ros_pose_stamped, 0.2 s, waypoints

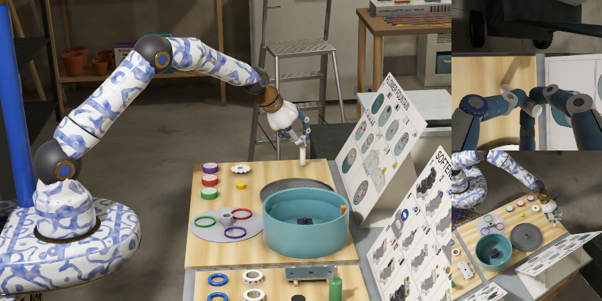R 683 334 93, 53 26 -81, 76 -56 32, 10, tips 0 -9 145, 11 6 145, -15 9 145. Base. Camera 375 -1635 879, 4 93 -38, 100 -7 -5
pose: {position: {x: 0.6828, y: 0.3336, z: 0.0932}, orientation: {x: 0.829, y: 0.466, z: 0.309, w: 0.018}}
gripper: {position: 0.0101}
thumb: {thumb_x: 0.0000, thumb_y: -0.0094, thumb_z: 0.1447}
index: {index_x: 0.0111, index_y: 0.0057, index_z: 0.1447}
middle: {middle_x: -0.0146, middle_y: 0.0094, middle_z: 0.1453}
base: {forward: 0.0000, left: 0.0000, turn_left: 0.000}

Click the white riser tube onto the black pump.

pose: {position: {x: 0.6835, y: 0.3312, z: 0.1061}, orientation: {x: 0.844, y: 0.474, z: 0.249, w: 0.040}}
gripper: {position: 0.0218}
thumb: {thumb_x: 0.0000, thumb_y: 0.0153, thumb_z: 0.1274}
index: {index_x: -0.0185, index_y: -0.0094, index_z: 0.1208}
middle: {middle_x: 0.0177, middle_y: -0.0108, middle_z: 0.1191}
